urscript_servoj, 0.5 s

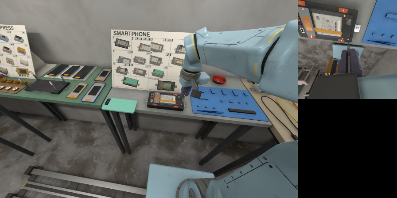R joints -11 -3 6 111 -25 86 -29, 383 96 102, 1 -1 -100, 35 -94 1, 7. Torso joints 258. Base. Head 8 46. Camera 20 196 426, 69 10 -72, 14 -99 0
servoj([-0.1844, -0.0563, 0.1045, 1.9351, -0.4368, 1.4951, -0.4997])
rq_move(230)
set_torso([0.258])
set_base([0.000, 0.000, 0.0000])
set_head([0.1406, 0.8022])

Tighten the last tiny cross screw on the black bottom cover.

servoj([-0.1841, -0.0498, 0.1056, 1.9524, -0.4255, 1.4662, -0.4904])
rq_move(253)
